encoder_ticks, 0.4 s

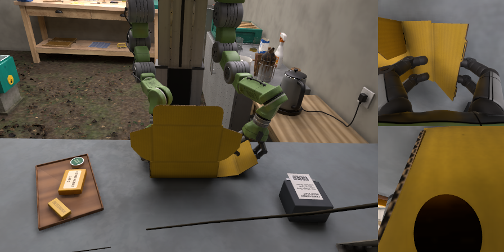R joints -15 -21 58 63 9 -81 -48, 581 -121 14, 56 -9 -82, 6 100 -7, 5, tips 18 -15 128, 18 7 125, -18 7 128, -18 -15 129. L joints 10 8 56 37 61 -130 -50, 568 227 50, 0 -24 -97, 1 97 -24, 42, tips 18 27 131, 18 -31 131, -18 -31 131, -18 28 130. Torso joints 728. Base. Camera 1347 -78 674, -84 9 -54, 7 100 6
1874,1805,2713,2761,2146,1128,1505,5,18,-15,128,18,7,125,-18,7,128,-18,-15,129,2165,2142,2686,2470,2746,565,1474,42,18,27,131,18,-31,131,-18,-31,131,-18,28,130,728,0,0,2048

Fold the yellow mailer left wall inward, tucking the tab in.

1876,1813,2692,2747,2139,1154,1500,0,18,-2,122,18,-5,118,-18,-10,117,-18,6,117,2172,2151,2682,2460,2763,566,1470,45,19,31,131,18,-31,131,-18,-31,131,-18,28,131,727,0,0,2048
